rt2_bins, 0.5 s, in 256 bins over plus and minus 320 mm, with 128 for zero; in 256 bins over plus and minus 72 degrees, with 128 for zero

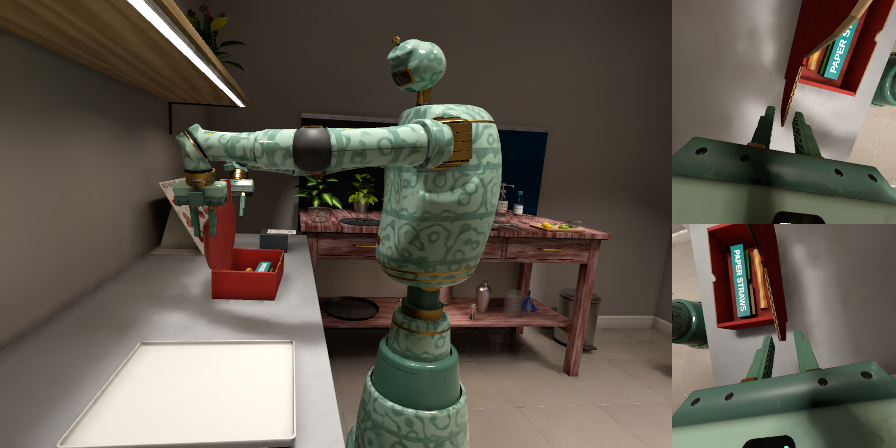R 607 -187 181, -5 50 -86, 100 7 -2, 28. L 604 173 193, -2 -19 -98, -100 -1 2, 26. Base. Camera 335 1101 384, -5 -98 -17, -100 4 5

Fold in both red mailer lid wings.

0 128 130 127 127 128 128 254 128 126 128 128 128 130 255 128 128 128
